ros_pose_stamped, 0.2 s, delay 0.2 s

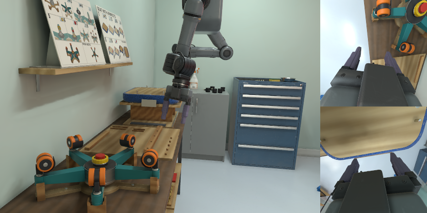R 168 -330 311, 0 0 -100, 0 -100 0, 94. L 102 606 232, 15 21 -97, 96 -25 10, 71. Base. Camera 18 1605 474, 13 -97 -19, -99 -14 3
right_pose: {position: {x: 0.1683, y: -0.3296, z: 0.3115}, orientation: {x: -1.000, y: 0.000, z: 0.001, w: 0.000}}
right_gripper: {position: 0.0940}
left_pose: {position: {x: 0.1022, y: 0.6056, z: 0.2323}, orientation: {x: -0.782, y: -0.610, z: -0.127, w: 0.036}}
left_gripper: {position: 0.0708}
base: {forward: 0.0000, left: 0.0000, turn_left: 0.000}

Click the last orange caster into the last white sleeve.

right_pose: {position: {x: 0.1701, y: -0.3297, z: 0.3118}, orientation: {x: -1.000, y: 0.000, z: 0.000, w: 0.000}}
left_pose: {position: {x: 0.1069, y: 0.5997, z: 0.2177}, orientation: {x: -0.793, y: -0.555, z: -0.206, w: 0.142}}
base: {forward: 0.0001, left: -0.0001, turn_left: 0.000}
